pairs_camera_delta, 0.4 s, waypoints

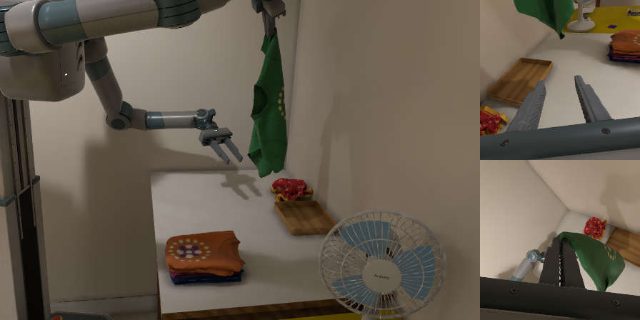R 94 -411 1469, 11 40 91, 50 77 -40, 3. L -25 -3 1788, 52 65 -56, -80 14 -58, 50. Base. Camera 1539, 5 -95 -32

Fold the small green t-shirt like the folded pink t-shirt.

R: position x=-4 y=+3 z=+0 rotation rx=-5.3 ry=-6.2 rz=-16.1 grip=-3 | L: position x=-18 y=+0 z=+4 rotation rx=+0.0 ry=+0.1 rz=+0.0
